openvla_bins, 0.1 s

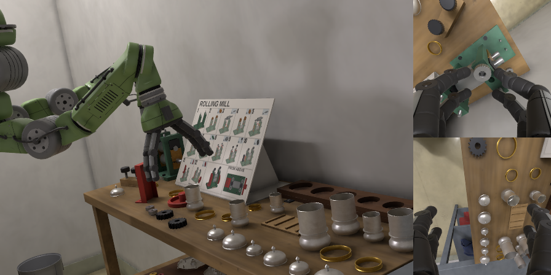R -63 59 1230, 37 93 10, 81 -37 46, 126, tips 18 -74 147, 18 74 147, -18 74 147, -18 -74 147. L -186 -32 1942, 27 95 14, 14 -19 97, 32, tips 18 24 146, 18 -25 147, -18 -24 147, -18 24 146. Base. Camera 430, -17 -97 -16

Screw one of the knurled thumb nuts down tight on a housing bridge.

128 128 128 128 128 128 255 128 128 128 128 128 128 128 128 128 128 128 128 127 128 131 120 86 121 65 128 128 128 128 128 128 128 128 128 128 128 128 128 128 128
